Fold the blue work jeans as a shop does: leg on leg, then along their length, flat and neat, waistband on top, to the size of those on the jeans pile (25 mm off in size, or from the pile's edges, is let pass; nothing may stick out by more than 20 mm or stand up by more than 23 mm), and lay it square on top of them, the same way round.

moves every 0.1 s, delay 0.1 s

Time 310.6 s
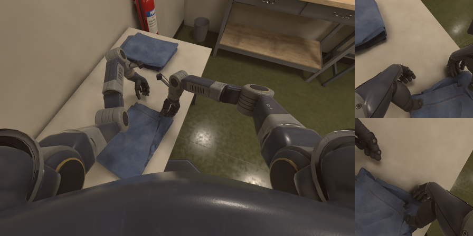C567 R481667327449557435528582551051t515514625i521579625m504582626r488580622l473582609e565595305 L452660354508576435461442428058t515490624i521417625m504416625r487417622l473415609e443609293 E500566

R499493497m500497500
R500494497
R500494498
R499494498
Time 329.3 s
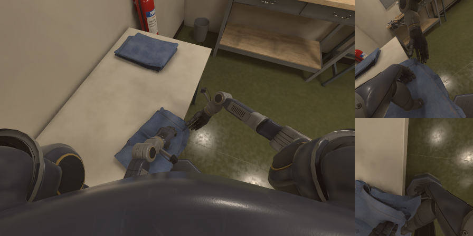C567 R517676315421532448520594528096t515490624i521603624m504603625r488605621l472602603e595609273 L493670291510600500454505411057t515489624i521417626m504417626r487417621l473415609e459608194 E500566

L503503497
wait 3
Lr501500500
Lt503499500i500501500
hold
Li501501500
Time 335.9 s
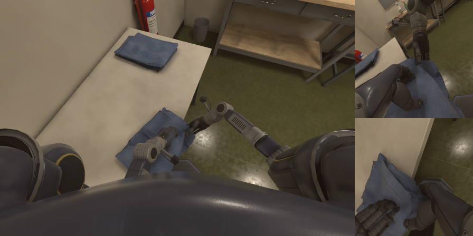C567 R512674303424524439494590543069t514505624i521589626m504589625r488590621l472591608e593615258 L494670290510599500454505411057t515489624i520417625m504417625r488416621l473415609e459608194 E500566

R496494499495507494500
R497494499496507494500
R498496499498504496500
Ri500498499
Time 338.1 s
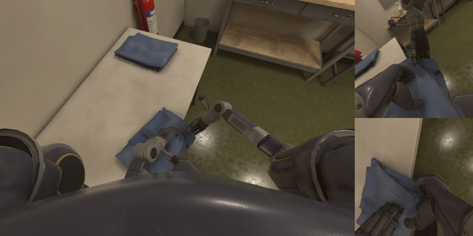C567 R510672303421528445508593536063t515508624i521587626m504586625r488586621l472586609e594614259 L494670290510599500454504412061t515490625i521414625m504414625r488413622l472410609e459608194 E500566

R499501501498501499500t500505500i500496500m500495500r500495500l500495500 L499490499t501506499i499500500r500500499
R499501501498501499500i500496500m500495500r500495500 L499488499t500502500i500501500m501499500r500502500l500501500
R499500501498501499500t500504500i500496500m500495500r500495500l500495500 L498487500t499490500i500505500m501504500r500506500l500503500
R499500501499500498500t500504500i500495500m500495500r500495500l500495500 L497487501498501499500t499479499i500509500m500507499
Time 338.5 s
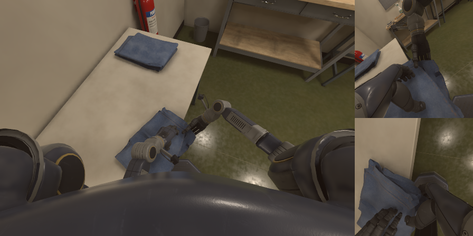C567 R510672304421527445510594533053t515514624i521583626m504580625r488580621l472580609e594614261 L494665290510599500454504411074t517498624i521410625m504408625r488410622l473411609e459607193 E500566

R499500501499500498500t500504500m500495500r500495500l500495500 L495487503497501499500t498499500i500501500m500503500r499500500l500497499
R500500501498501499500t500504500i500495500m500495500r500495500l500495500 L492486505496501499500i500497500l500498500
R500500501498501499500t500504500i501495500m500495500r500495500l500495500 L489486507496501498500t499511500r500497500
R499500501498501498500t500504500i501495500m500495500r500495500l500495500 L487486509496501498500
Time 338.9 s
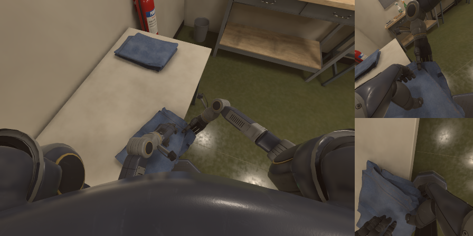C567 R510673305421527445512595530044t515518624i520579626m504575625r488575621l472574609e593614263 L492660291511599495453501412063t515491625i521414625m504412625r487412622l472410609e459610196 E500566

Rt500504500i500494500m500495500r500495500l500495500 L485486510496502498500l500499500
R499499501498501499500t500504500i500494500m500495500r500495500l501495500 L485487510496502498500
R500499501498501498500t500504500i500494500m500495500r500495500l501494500 L486488511496501498500
R500499500498500498500t500504500i500493500m500495500r500495500l500494500 L487489513494501499500
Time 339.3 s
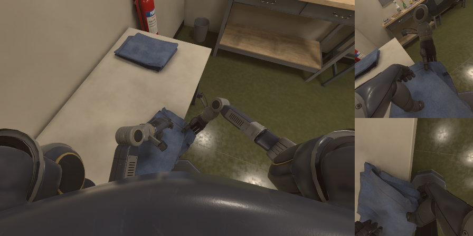C567 R510673306421527446514595527034t515522624i521573626m504569625r488569621l472568609e593614264 L486654296514598489451498413068t515495624i521411625m504412625r488411622l473409609e458616204 E500566

R499499500498500499500t500504500i500493500m500495500r500495500l500495500 L488490514492501501500
R499499501498501499500t500505500i500493500m500495500r500495500l500495500 L488490516492502501500
R500499501498501498500t500505500i500492499m500494500r500495500l500494500 L488490519492502500500
Rt500505500i500492499m500494500r500495500l500494500 L488491522491502501500
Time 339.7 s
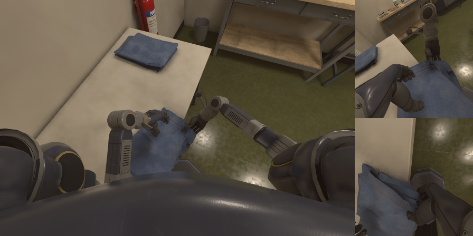C567 R510673306421528445517596524024t515526625i521567626m504563626r488563622l472562609e593613266 L481649302514597479449489415068t515495624i521411625m504412625r488411622l473409609e455624220 E500566

R499499499t500506500i500492500m500494500r500495500l500494500 L488491523491502501500
Rt500507500i500493500m500494500r500495500l500494500 L488491525492501501500
Rt500508499i500492499m500493499r500495500l500494500 L489492527492501501500
Rt500509499i500490499m500493499r500495500l500494500 L489493529492502501500
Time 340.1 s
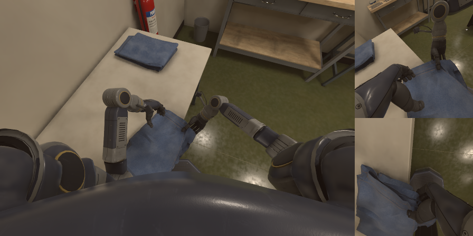C567 R510672306421528445518596523016t515529625i521561627m504558626r488557622l472555610e593613267 L476645312512593465447477419068t515495624i521411625m504412625r488411622l473409609e447628242 E500566

Rt500504499i500494499m501492499r500495500 L489493531492502500500
Rm501492499r500494500 L489493532492502500500
Rt500507498i500495498m501494498r500494500 L489494531492501501500e484485543
Rt501523494i499486496m500494497 L493496519
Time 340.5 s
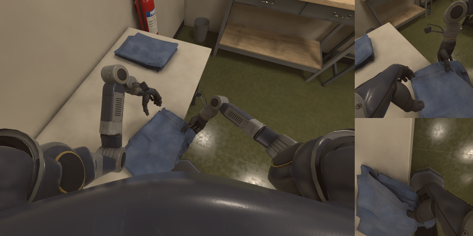C567 R510672306421528445518596523013t516527626i521558627m504552627r488550622l472549610e593613266 L470641327510587452444464425068t515495624i521411625m504412625r488411622l473409609e437623269 E500566

R500499498t503536486i499479492m501492494 L497499505499500500500
Rt504545479i498474489m501488493
Rt505544479r500499499 L500499498
hold
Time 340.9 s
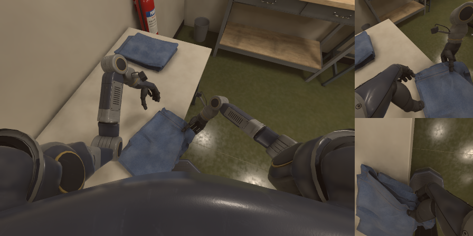C567 R510672306421528445518596523008t516531625i526554626m505554627r487548623l472549610e593613266 L469641330509585449444462426068t515495624i521411625m504412625r488411622l473409609e437622270 E500566

Ri496475488
Rm501486492
Rt504543479i497474488
R499498499
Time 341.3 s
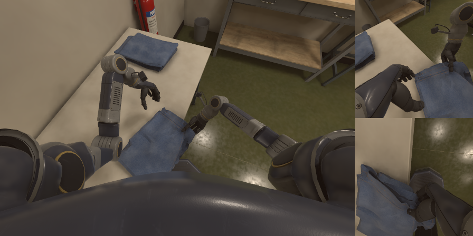C567 R510672306421528445518596523008t516532625i521555627m505554627r487548622l472549610e593613266 L469641330509586449445462426068t515495624i521411625m504412625r488411622l473409609e437622270 E500566

R499496499t503543479m496486493
R499494499501500499500
R499492500502500499500
R498488500503500498500t504543479i497473488m503486493
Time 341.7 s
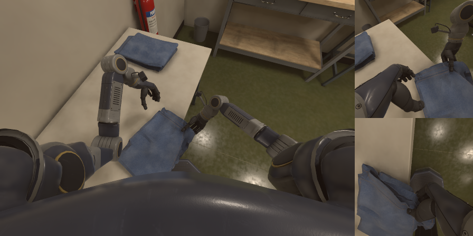C567 R510671306421529445519595524007t517532625i522555627m502553626r487548622l472549610e593613266 L469641330509586449445462426068t515495624i521411625m504412625r488411622l473409609e437622270 E500566

R498485500503500498500
R497483500504499498500
R496481500504499497500t504544478m504486493e506493507
R496480499504500497500i498472487e506492508
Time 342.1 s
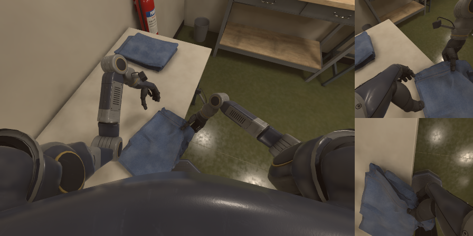C567 R509665306423534446521593529006t517532625i521556627m501552626r487548622l472549610e595611267 L469641330509586449445462426068t515495624i521411625m504412625r488411622l473409609e437622270 E500566

R497481500505500497500
R497481500505499497500
R496481500505499496500
R495481500505499496500
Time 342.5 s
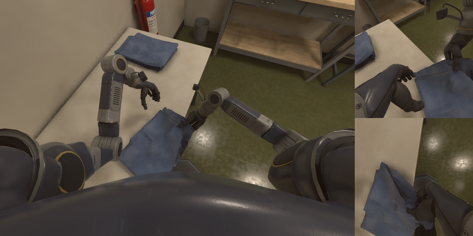C567 R508657306425542448526590535007t519532626i521556627m506552627r487548622l472549610e597608270 L469641330509586449445462426068t515495624i521411625m504412625r488411622l473409609e437622270 E500566

R495481500505500497500
R495481500505500497500
R495481500506499496500
R495482500506499496500
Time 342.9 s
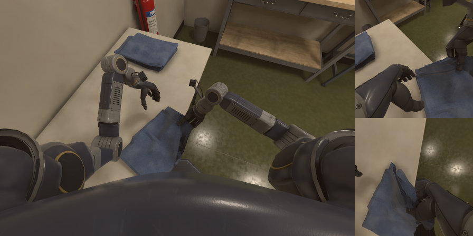C567 R505650307428550451531585542007t519533625i521556627m506552627r487548622l472549610e598606274 L469641330509586449445462426068t515495624i521411625m504412625r488411622l473409609e437622270 E500566

R495482500505499497500e499492515
R495483501505499497500e499491515
R495484500505500497500e497493513
R496486500504500498500e497494511
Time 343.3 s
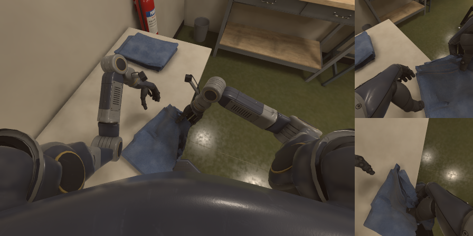C567 R503642307433558455535579550006t519533625i521556627m506553627r487548622l472549610e597603280 L469641330509586449445462426068t515495624i521411625m504412625r488411622l473409609e437622270 E500566

R496489500504500498500
R497492499
R498494499502499499500
hold
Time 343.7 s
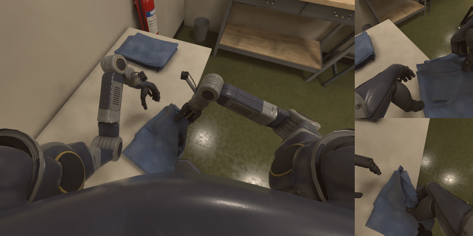C567 R502638308435563458538575554006t520533625i521556627m506553627r487548622l472549610e596601284 L469641330509586449445462426068t515495624i521411625m504412625r488411622l473409609e437622270 E500566

R500497500
hold
hold
hold
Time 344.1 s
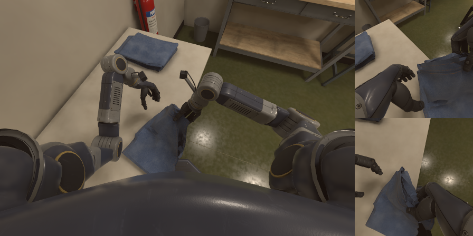C567 R501637308436564458538575555006t520533625i521557627m506553627r487548622l472549610e595600285 L469641330509586449445462426068t515495624i521411625m504412625r488411622l473409609e437622270 E500566

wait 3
R500499498
R500499497 B502499500
R499499496 B504498500
R498499495 B505498500
R498499494 B505498500
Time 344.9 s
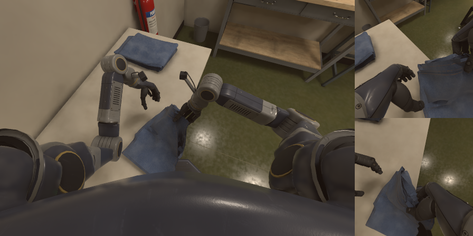C567 R501637307435564458538575555006t520533625i521557627m506553627r487548622l472549610e595600285 L469641330509586449445462426068t515495624i521411625m504412625r488411622l473409609e437622271 E500566

R497498492 B506497500
R497498491 B508496500
R497499490 B509496500
R496499490 B510496500
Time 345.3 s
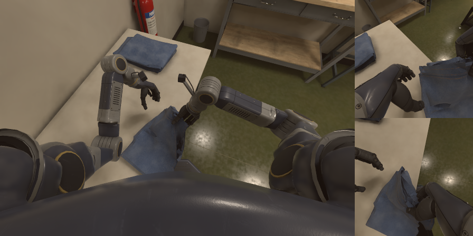C567 R500637304435564458538575555006t520533625i521556627m506553627r487548622l472549610e594601284 L469641330509586449445462426068t515495624i521411625m504412625r488411622l473409609e437622270 E500566

R495499489 B511495500
R495499488 B512494500
R495499487 B512494500
R495498486 B513494500
